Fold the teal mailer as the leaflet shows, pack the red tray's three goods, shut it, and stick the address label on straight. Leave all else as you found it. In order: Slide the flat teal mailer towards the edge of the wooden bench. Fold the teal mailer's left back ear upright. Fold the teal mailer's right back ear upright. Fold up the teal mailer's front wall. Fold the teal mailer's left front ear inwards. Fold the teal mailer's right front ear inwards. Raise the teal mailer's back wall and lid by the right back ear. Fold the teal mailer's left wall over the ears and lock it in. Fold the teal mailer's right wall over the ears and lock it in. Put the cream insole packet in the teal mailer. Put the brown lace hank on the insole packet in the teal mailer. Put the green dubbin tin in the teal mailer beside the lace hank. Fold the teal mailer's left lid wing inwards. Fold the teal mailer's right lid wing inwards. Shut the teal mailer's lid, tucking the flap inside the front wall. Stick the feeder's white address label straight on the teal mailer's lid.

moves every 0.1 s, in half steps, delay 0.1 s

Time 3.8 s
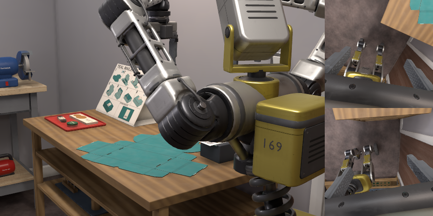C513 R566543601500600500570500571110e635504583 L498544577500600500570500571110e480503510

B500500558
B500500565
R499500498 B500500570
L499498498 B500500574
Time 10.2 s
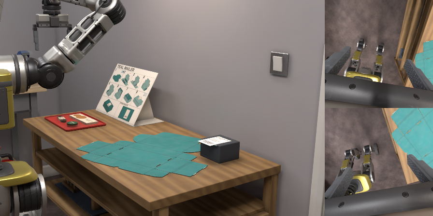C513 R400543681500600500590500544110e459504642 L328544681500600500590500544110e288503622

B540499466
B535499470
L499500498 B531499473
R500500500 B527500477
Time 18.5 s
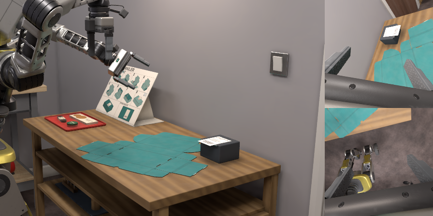C513 R451543626500600500557500418110e422504561 L482574717587546483452573451110e371528755

L499474444569566452500
L487486441569568452500
L475500441570568453500
L466514445571566455500
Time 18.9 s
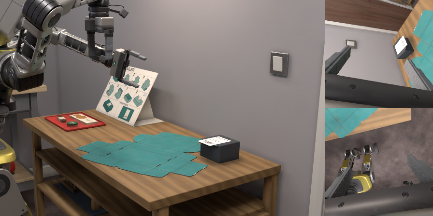C513 R451543626500600500557500418110e422504561 L482568705585530457475595516110e372532756

L460528451571566455500
L453542459572566457500e502526508
L450554470570566458500
L449564484570564460500
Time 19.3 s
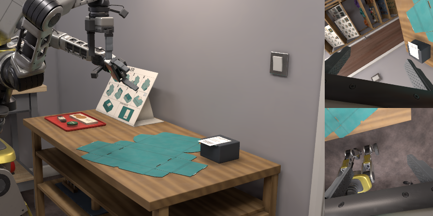C513 R451543626500600500557500418110e422504561 L474573694568533435525573564110e372536758

L448572496570564465500e502520504
L448576509567562469500e500520504
L451580524565562472500e500520504
L453580534564560475500e502518504
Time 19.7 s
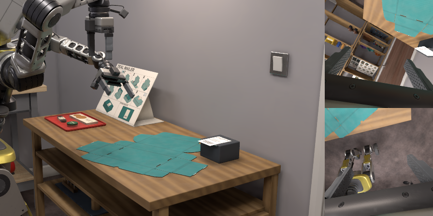C513 R451543626500600500557500418110e422504561 L461590694544556430576518563110e372541759

L456578544562558480500e501514502
L461572555560556484500e501516502
L468566563557552488500e501516502
L471560568553548490500e501512502
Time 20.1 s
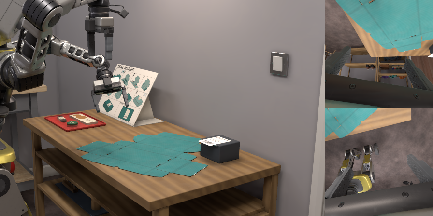C513 R451543626500600500557500418110e422504561 L452607704527580446596485525110e372545760

L474554571551546493500e501514502
L477546571548542497500e504514500
L481538571545538499500e500508500
L483530570541534501500e498508501
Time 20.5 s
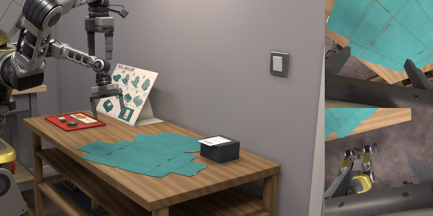C513 R451543626500600500557500418110e422503561 L447618719517594471596478485110e372548760

L486522567538530503500e498508501
L489518560534526504500e502508499
L490514553531522506500e502508499
L491508548527520504500e503510501
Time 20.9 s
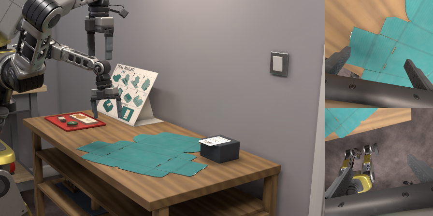C513 R451543626500600500557500418110e422504562 L444622733511599494591488460110e372550760

L492506540522516504500e498504501
Re500500500 L493506533518512504500e500504500
L495504525515510503500e498504501
L499500519510508502500e500500500
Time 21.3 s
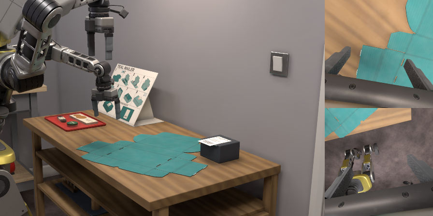C513 R451543626500600500557500418110e422504562 L442624741508599508586497448110e372551760

L498502510505504502500e500502500
L500498504
hold
hold
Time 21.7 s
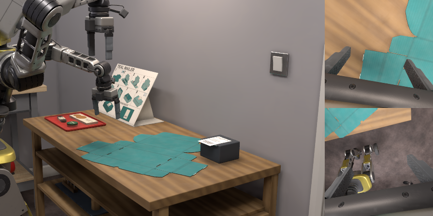C513 R451543626500600500557500418110e422504561 L442624743508599512584500446110e372551760

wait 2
R504500498502502499500
R512502493504506498500
R521504489506510499500
R531506486511514499500
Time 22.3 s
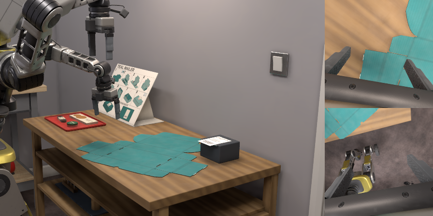C513 R451543625501600501556500417110e422505561 L442624743508599512584500446110e372551760

R538510482512518498500e501524477
R546514475514520497500e499528473
R552518470516524496500e502536470
R559526466516526496500e508546468
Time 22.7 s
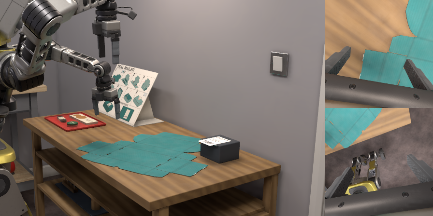C513 R460545621503599510545508411110e423510556 L442624743508599512584500446110e372551761

R565534465517528498500e511552469
R570542465518530500500e513558470
R571552467518530500500
R571564471518530500500
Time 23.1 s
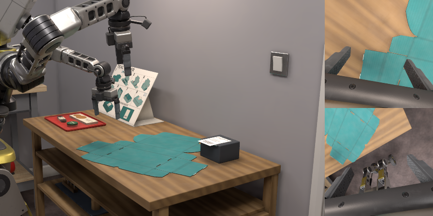C513 R474552614507597522526520405110e425521549 L442624743508599512584500446110e372552761

R572576477517530502500e524574481
R569586486514528504500e533580489
R567596498511524503500e535578497
R563602512508520502500e537576505
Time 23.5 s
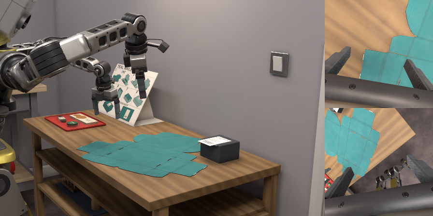C513 R489568609511594532505532405110e431537545 L442624743508599512584500446110e372551761

R557606526505518504500e542572516
R551606541502514504500e548568526
R544606553498508501500e548564535 Le499500498
R539600565496504497500e550556543 Le499500498
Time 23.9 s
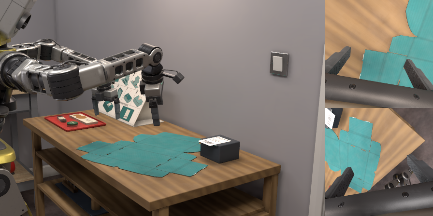C513 R500587612513593535492536407110e440552549 L442624743508599512584500446110e372552761

R534592577494500494500e549548549
R529584584493496490500e552538559
R525572589489494488500e550528564
R523560590489490483500e547516566
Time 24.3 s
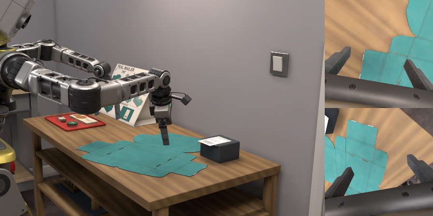C513 R509610629516594531492533406110e451563560 L442624743508599512584500446110e372552761

R519550587487488480500e543508568
R518540584486486478500e538502566
R517528582488484477500e533498566
R516518576489484476500e529490562
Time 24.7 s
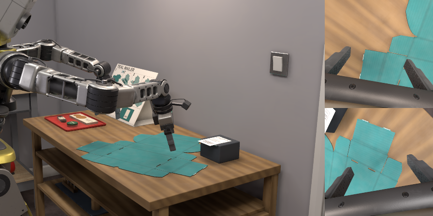C513 R513622648526594524504523403110e460565574 L442624743508599512584500446110e372552761

R516512568489484474500e524484557
R515504562489484476500e519484553
R516498555489484476500e517482552
R514494547490486478500e512482544
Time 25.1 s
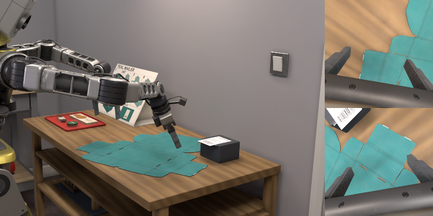C513 R517625663539590520519513403110e466563588 L442624743508599512584500446110e372552761

R512494539492488481500e510482540
R511494533493490483500e506482528
R509492525495492487500e504488525 Le502498499
R505492518497494490500e503492519 L500500500
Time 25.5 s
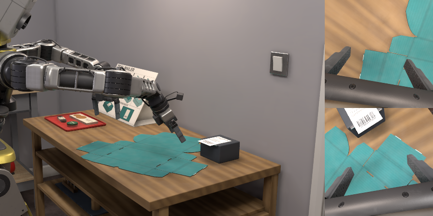C513 R519623672550584518530503405110e468559596 L442624743508599512584500446110e372552761

R504496512499496494500
hold
hold
R500498500
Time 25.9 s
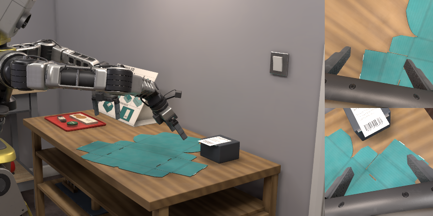C513 R520623675554582519533500405110e468558599 L442624743508599512584500446110e372552761

hold
R500500500500500500460 L500500500500500500460
R511516503500500500460 L500526500500500500460
R527542508499500498460 L500566500500500500460
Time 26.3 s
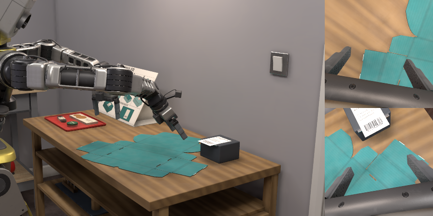C513 R520622675554582519533500405108e468558599 L442624743508599512584500446095e372552761

R539560513499498498460 L501570502501500502460
R542564516500498500460 L501536502500500500460
R531546511500500500461 L500506500500500500470
R512520505 L499500498500500500500
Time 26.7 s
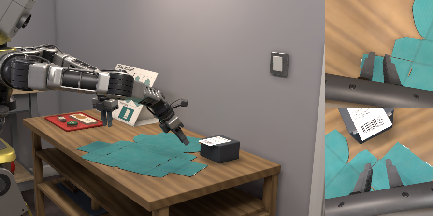C513 R528633677554582519533500406028e469564606 L442635743507599512584500446018e374558760

hold
hold
R503504501 L500504500
R519524506 L504526495
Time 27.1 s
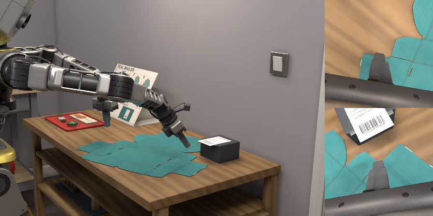C513 R529636678554582519533500406000e468565608 L442635743507599512584500446000e374558759

R533544512 L509552491
R542554516 L511566487
R540552515 L512564489
R521544509 L507550492
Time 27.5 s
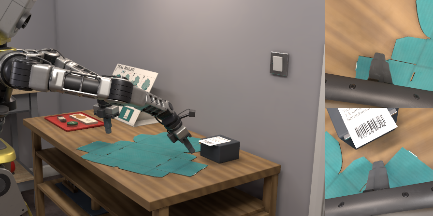C513 R535644680554582519533500406000e467570616 L444644741507599512584501446000e377563757

R502534504 L501536493
R490518498 L495520491
R484508495 L493508490
R476504493498502505500 L490500503500504500500
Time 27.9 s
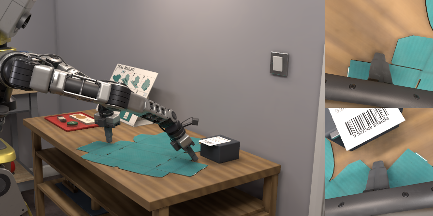C513 R537651681554582519533500406000e465575621 L444652739507599512584500446000e378568754

R469504489497504511500 L488500516498508501500
R457504487494506514500 L486500528498512501500
R445504482494508519500 L482500534498516501500
R435506480493510522500 L480500538496520502500
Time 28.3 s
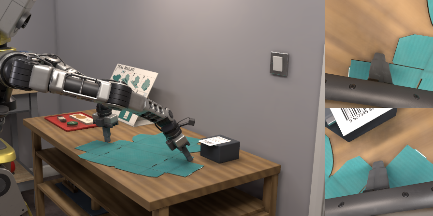C513 R531651679550585515531500405000e466574617 L442652742507599511581500442000e376567757

R436506482493510522500 L480502535497518504500
R458504489496508514500 L489502522499510503500
L497500506500504500500
L499500503
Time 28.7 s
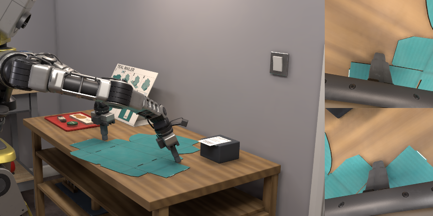C513 R520651676539591509524499403000e467571613 L438652748507599508574500432000e371567760

hold
R496504500499500503500 L499500503
R475504495498504510500 L494500514499506503500
R450506491496506518500 L489502526499514503500
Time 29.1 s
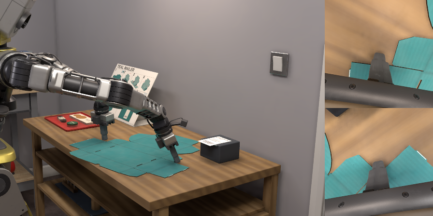C513 R519651675539592509524499403000e467571612 L438652749507599508573500432000e371567760

R433506486496508522500 L486502533498518501500
R428506484494510523500 L484502534496518502500
R429506486496510522500 L484502534497518504500
R433506488496510522500 L487502530499516503500
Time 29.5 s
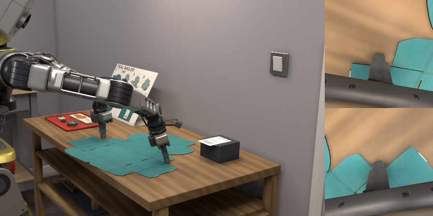C513 R507652673527596504518500402000e467570609 L435652755507600505565499424000e367567763

R448508492498508517500 L488502524501512502500
R466508496498504513500 L492504515501508502500
R480508497 L496504509501504502500
hold
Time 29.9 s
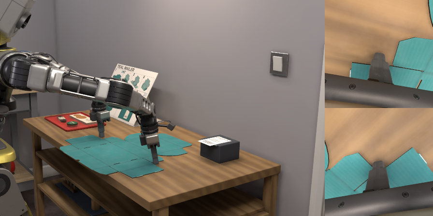C513 R497652671516599502512500401000e468570607 L433652759506600504557500418000e365567764

hold
hold
R502496499500500500500 L502494504
R507486501500498500500 L503484505
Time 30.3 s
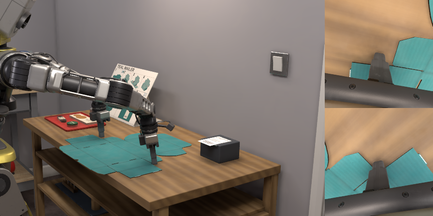C513 R496652671515599502512500401000e468570607 L433653760506600504557500418000e365567764

R509482509499486503500 L508484502498500501500
R505488518497472506500 L507492501497500504500
R501498522496466509500 L509500500497498504500
R500500521496466509500 L507500501497498504500
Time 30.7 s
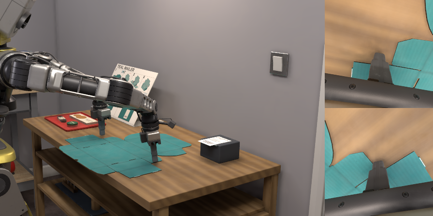C513 R497650672513599502522499403000e468569608 L434650760504600503557500418000e366566763

R497500520497466511500 L507500501497498504500
R498498522497466511500 L508500502497498504500
R498500522496466509500 L508500502497498504500
R497502520498468508500 L507500501497498504500
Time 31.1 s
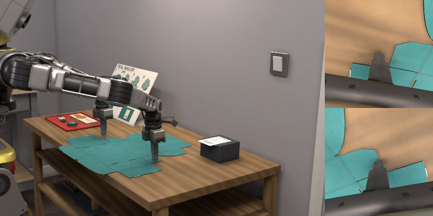C513 R497650677504600501546499411000e467570614 L436650761502600501558500419000e368567762

R499516512498480505500 L504500500
R502528504 L503500501
R500524500
hold
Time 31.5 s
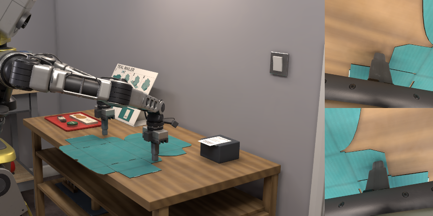C513 R497652680500600500559500419000e466572619 L437650761500600500559500419000e370567761

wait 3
L503502501
L504502503
hold
hold
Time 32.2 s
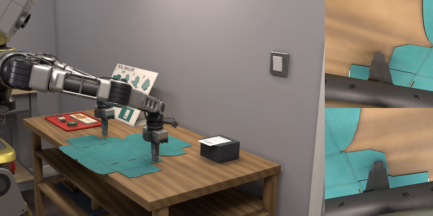C513 R497652680500600500559500419000e466572619 L437650761500600500559500419000e370568761

hold
L504510498
L506518494
L510516490
L513506486
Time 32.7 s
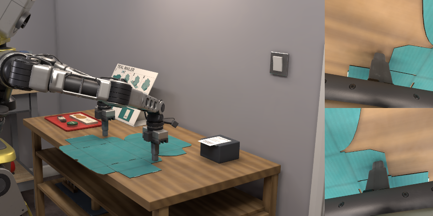C513 R497652680500600500559500419000e466572619 L437652760500600500559500419000e371569760

L514502484
L511500487500502500500
L508494494
L506484494
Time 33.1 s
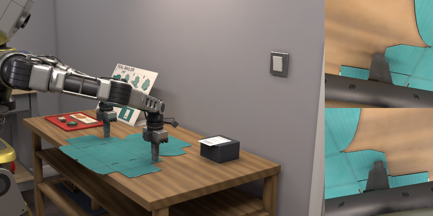C513 R497652680500600500559500419000e466572619 L439652758500600500559500419000e373569758

L508474494501500497500
L509468491502500495500
L512464484502500495500
L518466479502500495500
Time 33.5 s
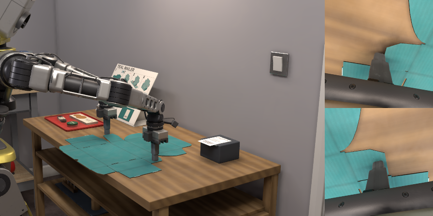C513 R497652680500600500559500419000e466572619 L440649757501600501559501419000e372566759

L523468472e513474495
Re500500504 L527474465502502495500e513478495
L530480459502502495500
L531490456502500495500
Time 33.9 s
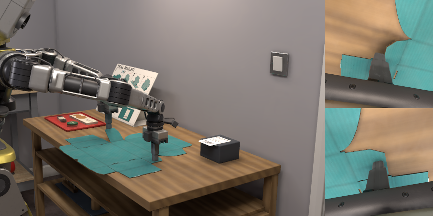C513 R497652680501600500559500419000e466572619 L443640753504600505559501419000e374561759

L531500456500500496500
L529500464502500495500
L528502467503500494500
L527508465502500495500
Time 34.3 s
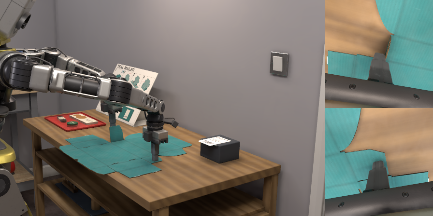C513 R497652680500600500559500419000e466571619 L448638746507600506559501419000e378560756

L526514463498500492500
L527522465494500489500
L525530471491500491500
L521534475489500492500
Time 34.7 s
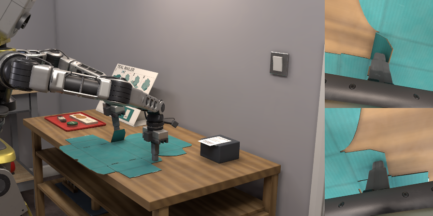C513 R497652680500600500559500419000e466571619 L454640737513599505559496419000e381562753

L516538480489500492500
R499514498 L512538484489500492500
R499502498 L509538491493500495500
R502490495 L505534497496500497500
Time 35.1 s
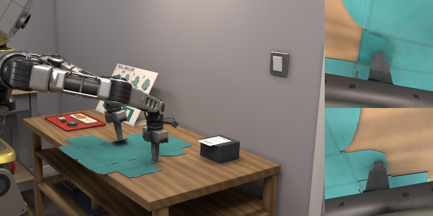C513 R497652680500600500559500419000e466571619 L457647733518598499559488420000e382568751

R521488466 L502520499
R538494443
R531504456
R513504486
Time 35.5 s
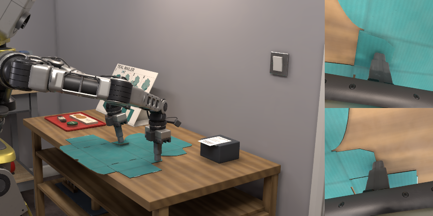C513 R500650673501600500559500419000e467570614 L458650732521598496558484420000e382570751

R503502501
hold
hold
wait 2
R504502503
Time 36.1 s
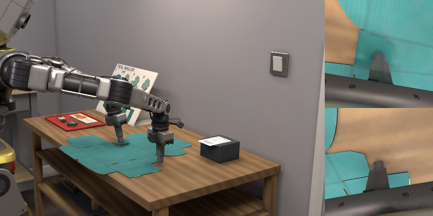C513 R502650671500600500559500419000e467570613 L458650732521598496558484420000e382570751

hold
hold
hold
R498512508
R493520513
